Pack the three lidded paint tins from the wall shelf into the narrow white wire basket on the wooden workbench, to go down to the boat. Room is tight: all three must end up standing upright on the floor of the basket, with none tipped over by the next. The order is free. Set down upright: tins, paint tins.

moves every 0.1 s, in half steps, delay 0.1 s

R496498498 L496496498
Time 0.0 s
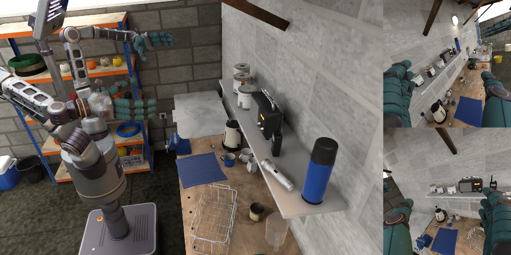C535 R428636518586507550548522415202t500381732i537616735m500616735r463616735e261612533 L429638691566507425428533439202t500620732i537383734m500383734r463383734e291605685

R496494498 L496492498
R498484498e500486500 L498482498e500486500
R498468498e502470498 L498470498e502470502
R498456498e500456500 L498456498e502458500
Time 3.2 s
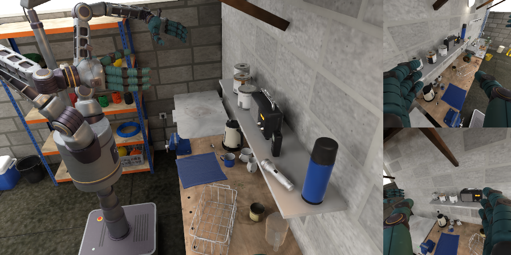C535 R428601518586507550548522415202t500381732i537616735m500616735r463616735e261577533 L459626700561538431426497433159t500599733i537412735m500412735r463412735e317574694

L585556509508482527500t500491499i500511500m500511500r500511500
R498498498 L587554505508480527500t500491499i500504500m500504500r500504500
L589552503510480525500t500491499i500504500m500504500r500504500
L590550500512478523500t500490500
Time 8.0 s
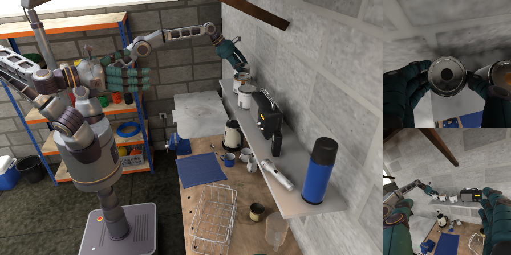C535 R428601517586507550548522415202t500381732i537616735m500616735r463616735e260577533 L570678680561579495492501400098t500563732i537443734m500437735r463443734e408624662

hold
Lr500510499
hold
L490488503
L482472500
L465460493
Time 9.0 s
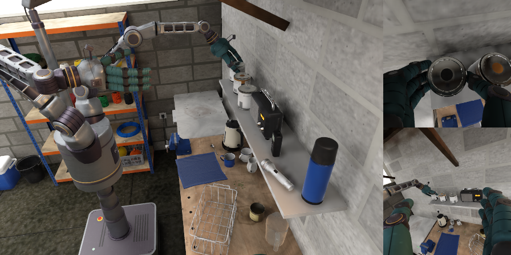C535 R429601518586507551548522415202t500381732i537616735m500616735r463616735e260577533 L559672677562578495492500400098t500563732i537444734m500437735r463444734e397607660

L395490467e422422484
L395492467
L395492465
L394494461501502506500
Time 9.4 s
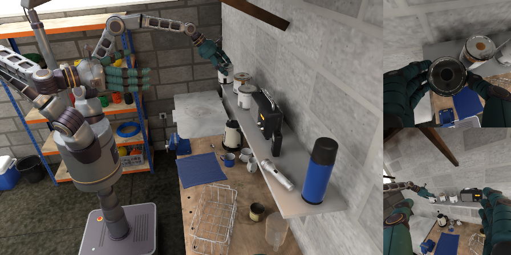C535 R429601517586507551548522415202t500381732i537616735m500616735r463616735e260577533 L539672670563577495492500400098t500563732i537444734m500437735r463444734e377587657

L403502448
L414516433
L433528419
L449536414
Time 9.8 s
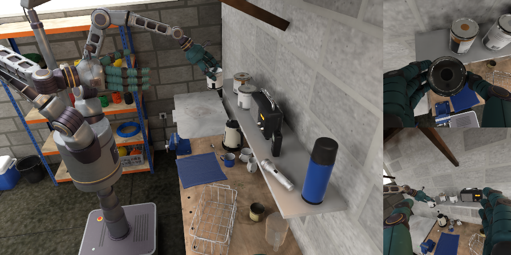C535 R428601518586507551548522415202t500381732i537616735m500616735r463616735e260577533 L519676658563577495492500400098t500563732i537444734m500437735r463444734e360576656

L464542409
L470546408
L476546408
L480548409500502502500
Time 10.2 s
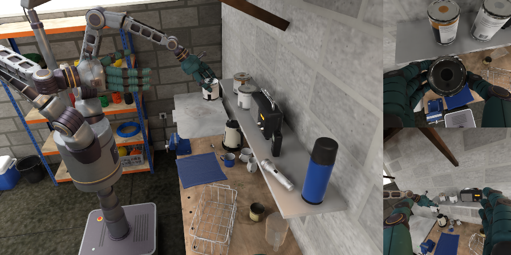C535 R429601517586507550548522415202t500381732i537616735m500616735r463616735e260577533 L513687639562578495492500400098t500563732i537444734m500437735r463444734e356574646

L484548409
L488550411
L492550410
L496550410
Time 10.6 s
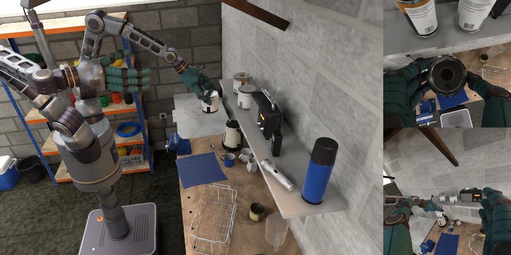C535 R428601517586507550548522415202t500381732i537616735m500616735r463616735e260577533 L511699619561579495491500400098t500563732i537444734m500437735r463444734e359576633

L499550412
L501550414
L501550414
L501550412
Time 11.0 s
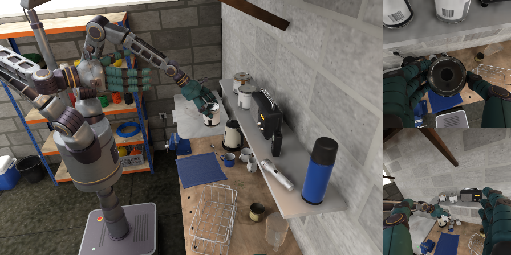C535 R429601517586507550548522415202t500381732i537616735m500616735r463616735e260577533 L512711600561579495491500400098t500563732i537444734m500437735r463444734e365582618

L501552412
L503550411500502498500
L503550413
L501550414
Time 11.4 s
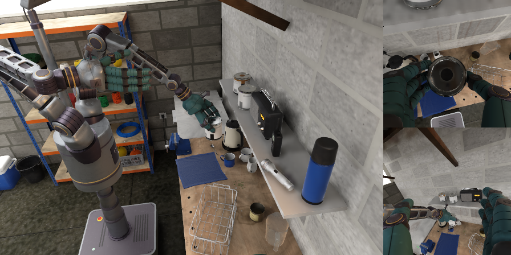C535 R429601517586507550548522415202t500381732i537616735m500616735r463616735e260577533 L514724581561579495491501400098t500563732i537444734m500437735r463444734e369591602

L501550414
L503550415
L503550413498502498500
L503550413
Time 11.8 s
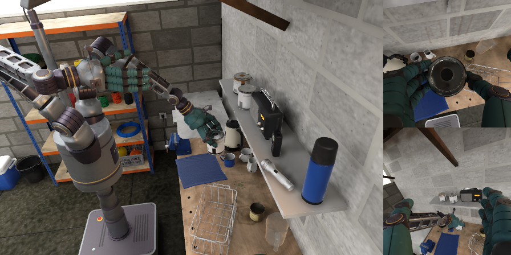C535 R429601517586507550548522415202t500381732i537616735m500616735r463616735e260577533 L516737561561579495490501400098t500563732i537444734m500437735r463444734e372602586

L503550413
L503550413
L505550413500502496500
L505550415
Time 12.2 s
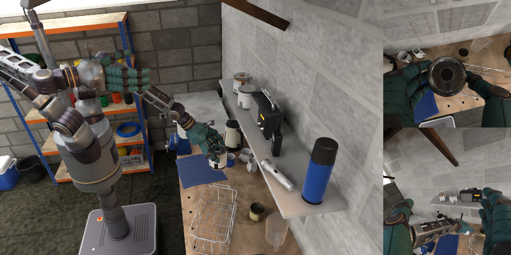C535 R429601517586507550548522415202t500381732i537616735m500616735r463616735e260578533 L517750542560580494490500400098t500563732i537444734m500437735r463444734e374617571

L505550413
L505548413
L505548413
L505548415498504496500
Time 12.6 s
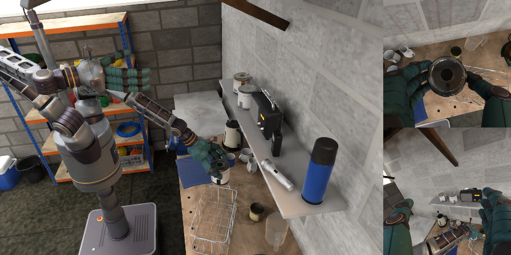C535 R429601517586507550548522415202t500381732i537616735m500616735r463616735e260578533 L519763523560580495490501401098t500563732i537444734m500437735r463444734e374635558

L503544419
L504538429e512582477
L503526444e511566485
L503516460e509548493
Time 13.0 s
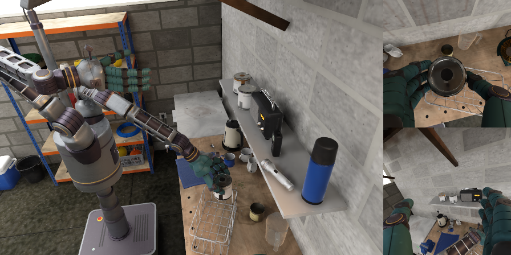C535 R429601517586507550548522415202t500381732i537616735m500616735r463616735e260578533 L520774506560580494489501401098t500563732i537444734m500437735r463444734e375653551

L500502480
hold
hold
hold
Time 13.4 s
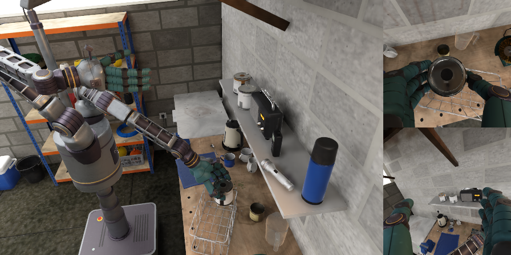C535 R429601517586507550548522415202t500381732i537616735m500616735r463616735e260578533 L521777501561579493489501401098t500563732i537444734m500437735r463444734e376660550

hold
hold
L496488504
L497484506
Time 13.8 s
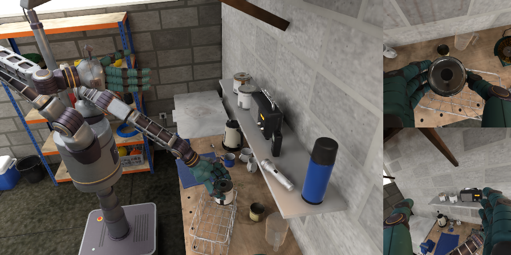C535 R429601517586507550548522415202t500381732i537616735m500616735r463616735e260578533 L521777501561579493488500401098t500563732i537444734m500437735r463444734e376659550

L495482506
hold
hold
hold
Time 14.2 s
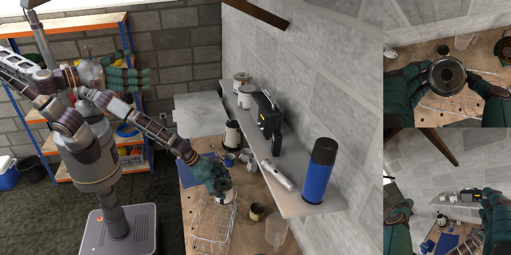C535 R429601517586507551548522415202t500381732i537616735m500616735r463616735e260578533 L521776502561579493488500401098t500563732i537444734m500437735r463444734e376658550

hold
L498510496500500502500
L497532490
L497554492
L496562496
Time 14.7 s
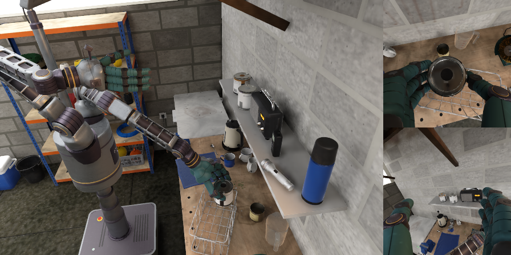C535 R428601517586507550548522415202t500381732i537616735m500616735r463616735e260578533 L521780501560580493488500401098t500563732i537444734m500437735r463444734e378662550

L496564500500502498500
L496564502
L500560504
L502558502
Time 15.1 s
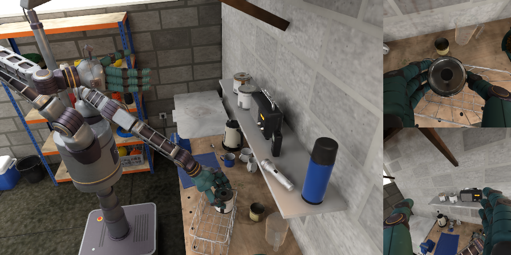C535 R429601517586507550548522415202t500381732i537616735m500616735r463616735e260578533 L521795500560580494488501401098t500563732i537444734m500437735r463444734e380675550

L504556500
L502558502
L500552502
L498542502
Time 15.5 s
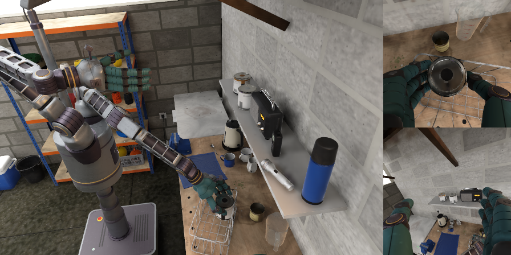C535 R429601517586507550548522415202t500381732i537616735m500616735r463616735e260578533 L523810500559580494488501401098t500563732i537444734m500437735r463444734e383689553

L496532500
L496524502
L496518504
L496510502
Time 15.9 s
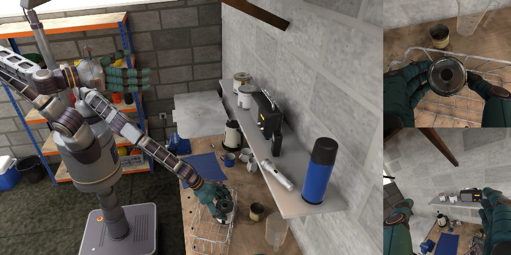C535 R429601517586507550548522415202t500381732i537616735m500616735r463616735e260578533 L523819499560580494488501401098t500563732i537444734m500437735r463444734e384699555

L494502501
hold
L494498504500500500500
hold
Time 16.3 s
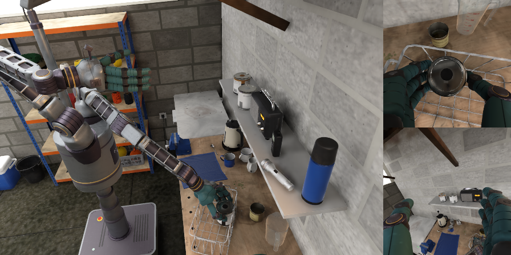C535 R428601517586507550548522415202t500381732i537616735m500616735r463616735e260578533 L523821499560580493488500401098t500563732i537444734m500437735r463444734e385701556

R500496504t500502500i500498500m500498500r500498500 L496502504t500483498i500507499m500513499r500507499
R514500503501496508500t500508500i500492500m500492500r500492500 Lt500494500i500502500m500505500r500502500
R532508501501492516500t500511500i500488500m500488500r500488500 L496498504t500501500i500499500m500499500r500499500
R558516499502486524500t500511500i500489500m500489500r500489500 L498478504t500501500i500499500m500499500r500499500
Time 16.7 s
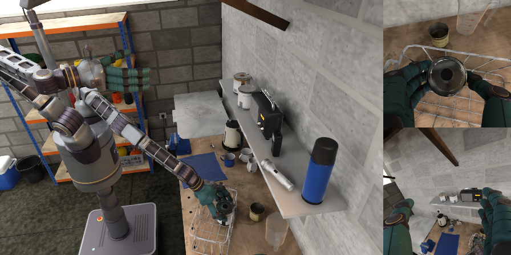C535 R429601517585508551548523416201t500384732i537613735m500613735r463613735e262577532 L523821499560580493488500401099t500564732i537443734m500437735r463443734e385702556

R575522504501484530500t500508499i500489499m500489499r500489499 L498454504
R583528509499484534500t500507499i500489499m500489499r500489499 L498430502t500500499i500499500m500499500r500499500
R584534519497488534500t500506500i500489500m500489500r500489500 L494422502t500504500i500496500m500496500r500496500
R583538533495490533500t500507500i500488500m500488500r500488500 L494410504t500511500i500487500m500489500r500486500
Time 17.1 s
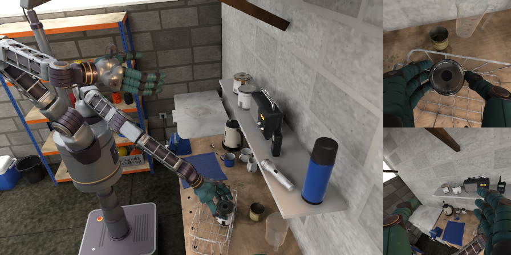C535 R444607517575526561551535421173t500396732i537597735m500597735r463597735e282570522 L523814499560579492487500401102t500566732i537442734m500435735r463441734e383693554

R586540543491492531500t500508500i500487500m500487500r500487500 L495404508t500514500i500483500m500486499r500479499
R585542553488494527500t500509500i500488500m500488500r500488500 L491410533t500510500m500491499r500485500
R583542561486498523500t500509499i500495500m500495500r500495500 L481422558502496502500t500505500m500498500r500494500
R580540568486500519500t500509499i500495500m500495500r500495500 L473442585502494500500r500501500
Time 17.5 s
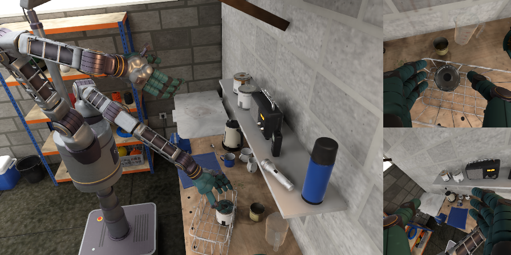C535 R463618525560547564548543424149t500405732i537582734m500582734r463582734e306568512 L523797501561579492487500401126t500577732i537427735m500423734r463423734e380675551

R576538574483500515500t500510500i500496500m500496500r500496500 L468452595502494500500m500502500r500502500
R573536576483502511500t500511500i500496500m500496500r500496500 L465464607502494500500
R573534580485502509500t500502500 L465468609502492500500
R571532582485502507500t500508500i500494500m500494500r500494500 L465472611502492500500
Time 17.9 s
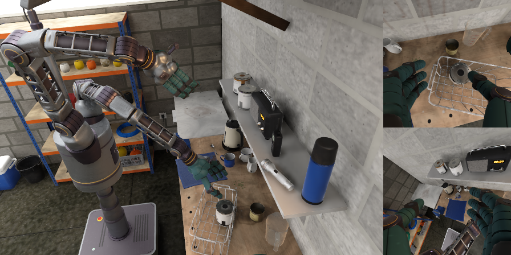C535 R480628538550563559543541420133t500416732i537577734m500577734r463577734e325570506 L517787519563578493489499401126t500578732i537425734m500424735r463424734e377652553

R569532585484502505500t500502500i500499500m500499500r500499500 L465472609504492500500
R570530588484504503500t500505500i500498500m500498500r500498500 L465472611504492500500
R566530589486504501500t500501500i500502500m500502500r500502500 L465470609
R564528591486504499500 L465470611502492500500
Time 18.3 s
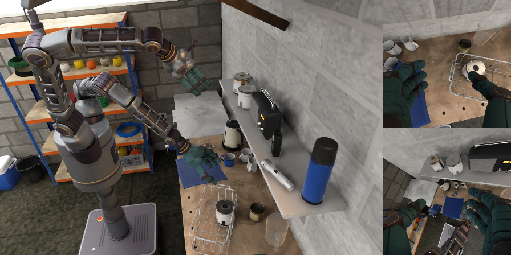C535 R496636554545573551539535415126t500420732i537574734m500574734r463574734e344574504 L510781541565576495493500400125t500578732i537425734m500424734r463424734e376636559

R564526593486502499500 L465472611502492500500
R562526595486502497500 L465474611502492500500
R562526593488502495500t500501500 L467472611
R560526595488504495500 L465472611502492500500e506458542
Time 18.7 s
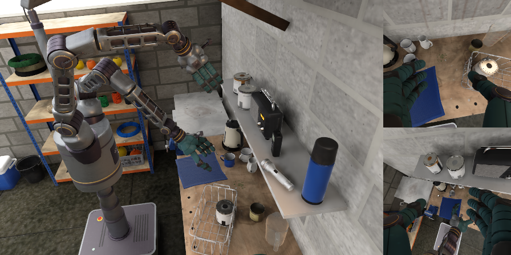C535 R510643572544580542537527411127t500421732i537575734m500575734r463575734e363579510 L504776564566575498497500400125t500578732i537425734m500424734r463424734e377622569

R558522595488504495500 L465472611502492500500e503462538
R556520598489502493500 L463472607502492500500e506464544
R555520600489502491500 L465472611502492500500e510462551
R553520602489502491500e568534571 L465472611502494498500
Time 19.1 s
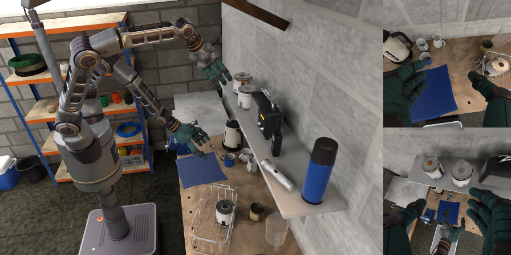C535 R524649591545583534536518409126t500421732i537575734m500575734r463575734e380584522 L497770586567574500500500400125t500578732i537425734m500424734r463424734e379612581

R553516604491502489500 L467472609502494498500
R551516602491502489500 L465472611502492500500
R549514604491502489500 L465470609502492500500
R547514602491502489500 L465472609502494498500e510472565
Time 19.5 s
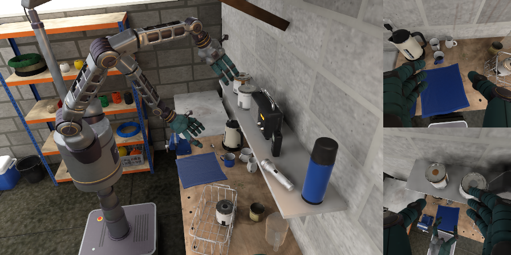C535 R536654611548584527535510407126t500421732i537575734m500575734r463575734e394592539 L491765608569573503504501400125t500578732i537425734m500424734r463424734e380603594

R544512599491502489500 L465474609502494498500e508474566
R535508579493500491500 L465472609500494498500e506474570
R523504556495500490500 L465472609500492498500e504474574
R510498525 L465472607e505476578
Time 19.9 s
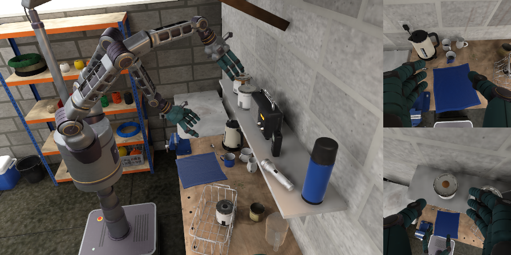C535 R546658630551584521535502406126t500421732i537575734m500575734r463575734e404602559 L484760630570571506507501400125t500578732i537425734m500424734r463424734e380595609

R499494508 L465472605502494498500e501478578
L465470605502494498500e497480579
L467472603502494498500e495482579
L468472603500492498500e492484577
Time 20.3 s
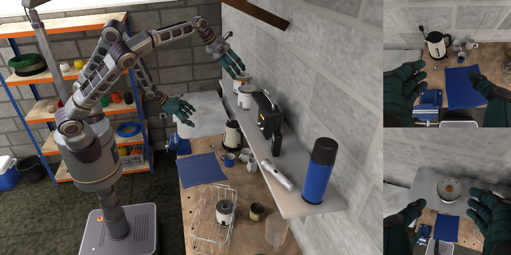C535 R548659634554582519534500406126t500421732i537575734m500575734r463575734e404603562 L477754653571570508511501401125t500578732i537425734m500424734r463424734e379589627

R498496500 L470476597500492498500e490486573
L476478578e491490559
L481484556502496498500e493496539
L488488527e499502516
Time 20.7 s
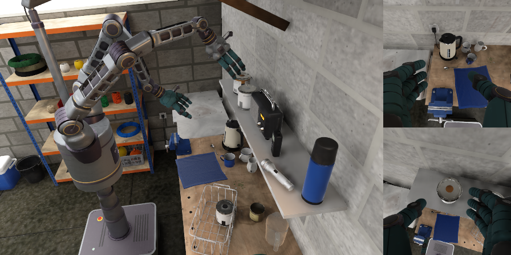C535 R548658634554582520535500406126t500421732i537575734m500575734r463575734e404603561 L471750673572569511514500401126t500578732i537425734m500424734r463424734e375585643

Le506504498
R496496494
hold
hold
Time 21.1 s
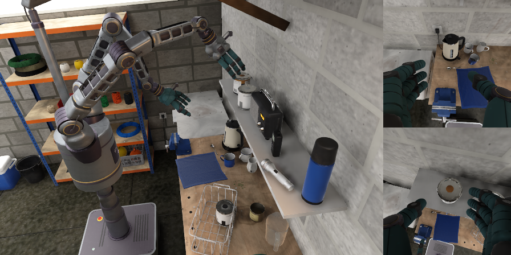C535 R548658634554582520535500406126t500421732i537575734m500575734r463575734e404603562 L470748677572568512515501401126t500578732i537425734m500424734r463424734e374584646

L498496498500500500500
hold
R494494499
R494492497
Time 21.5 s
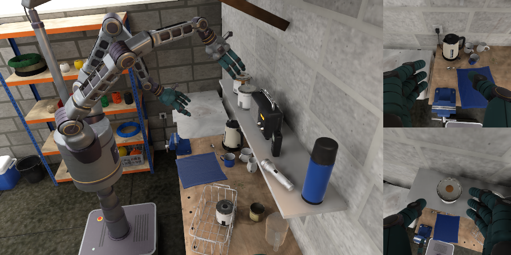C535 R548658634554582520535500406126t500421732i537575734m500575734r463575734e404602561 L470749677572568512516501401126t500578732i537425734m500424734r463424734e374584646

R494492495
hold
hold
hold
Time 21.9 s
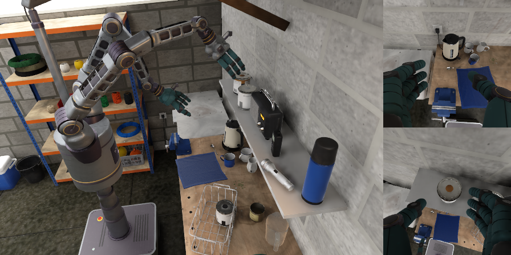C535 R548658634554582520535500406126t500421732i537575734m500575734r463575734e404602561 L470748677572568512516501401126t500578732i537425734m500424734r463424734e374584646

R506514496
R515532491
R527548492
R534552495
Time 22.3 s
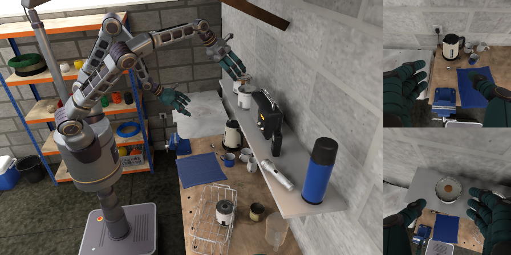C535 R550662633554582520535500406126t500421732i537575734m500575734r463575734e405604561 L470748677572568512516501401126t500578732i537425734m500424734r463424734e374584646

R537552505
R537548511t500503500i500497500m500497500r500497500
R533540511i500499500m500499500r500499500
R527532508t500509500i500495500m500495500r500495500
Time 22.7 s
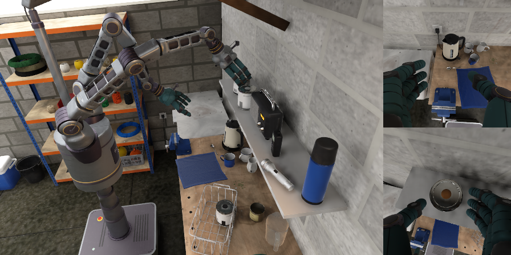C535 R559674634553582520535500406124t500422732i537574734m500574734r463574734e412613565 L470749677572568512516501401126t500578732i537425734m500424734r463424734e374584646

R523526506t500504500i500497500m500497500r500497500
R518520504t500506500i500495500m500495500r500495500
R510512501t500499500i500499500m500499500r500499500
Rt500499500
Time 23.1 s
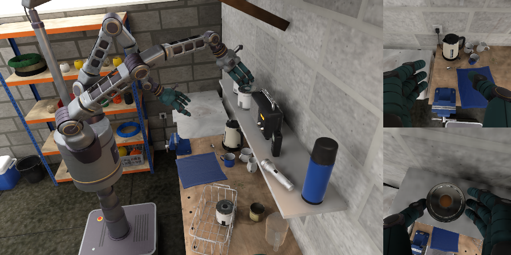C535 R564680636553582520535500406114t500428732i537570734m500570734r463570734e417621570 L470749677572568512516501401126t500578732i537425734m500424734r463424734e374584646

hold
Rt500503500i500497500m500497500r500497500
Rt500509500i500491500m500491500r500491500
Rt500512500i500488500m500488500r500488500
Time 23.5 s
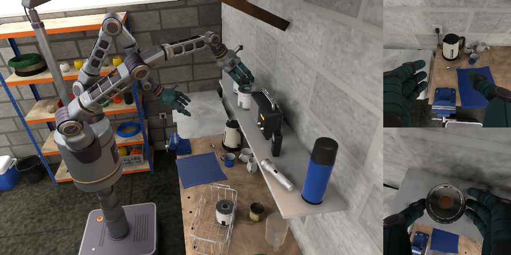C535 R564680636554582520535500406113t500428732i537569734m500569734r463569734e417621570 L470748677572568512516501401126t500578732i537425734m500424734r463424734e374584646

Rt500499500i500488500m500488500r500488500
Rt500500499i500496500m500496500r500496500
Rt500508499
Rt500519498i500497499m500494499r500497499
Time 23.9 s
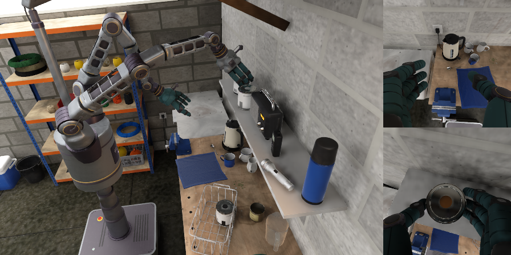C535 R564680636554582520535500406103t500430732i537558734m500561735r463558734e417621570 L470749677572568512516501401126t500578732i537425734m500424734r463424734e374584646

Rt500525497i500493499m500491499r500493499
Rm500489499
Rt500523497i500490499m500481498r500491499
hold
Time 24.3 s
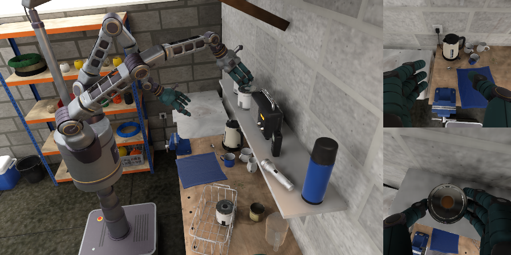C535 R564680637554582520535500406100t500436731i537556734m500564734r463556734e417621570 L470749677572568512516501401126t500578732i537425734m500424734r463424734e374584646

Rr500491499
hold
R494494495
R487480491
R475464488
R452458482
R430458478
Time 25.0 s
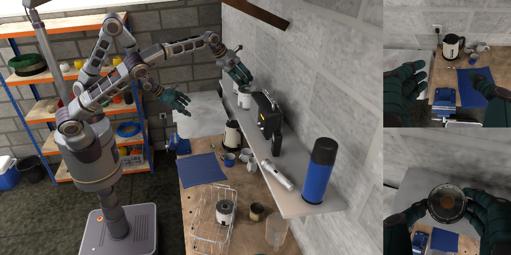C535 R563679636554582519535500406100t500436731i537556734m500564735r463555734e415619568 L471749677572569512516501401126t500578732i537425734m500424734r463424734e374584646

R407466470500502500500e449422440
R395474467e443424439
R393486463
R394494461500502504500
